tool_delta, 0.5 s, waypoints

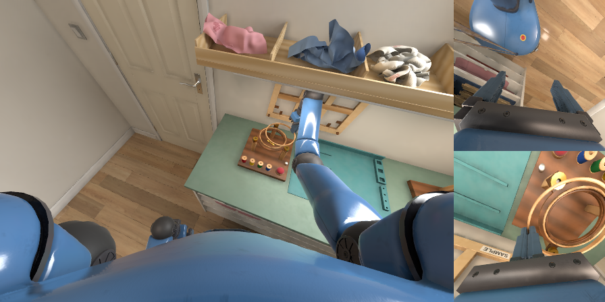R 369 633 551, 0 100 0, -97 0 -24, 4. L -212 789 60, 0 100 0, -100 0 0, 94. Base. Camera 1630, 0 84 55, 100 0 0

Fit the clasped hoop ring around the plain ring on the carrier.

R465533509500500460496 L500500500 B500500500
